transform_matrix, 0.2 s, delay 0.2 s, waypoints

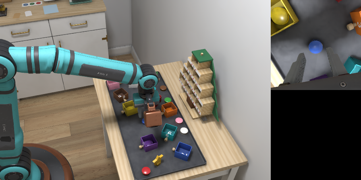R 692 29 65, 0 0 -100, 100 0 0, 44. Camera 487 -849 1050, 13 72 -68, 98 -18 -1
matrix: -0.003 1.000 0.001 0.692 1.000 0.003 0.000 0.029 0.000 0.001 -1.000 0.065; gripper: 0.044

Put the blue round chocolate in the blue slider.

matrix: 0.012 1.000 0.001 0.691 1.000 -0.012 -0.002 0.029 -0.002 0.001 -1.000 0.054
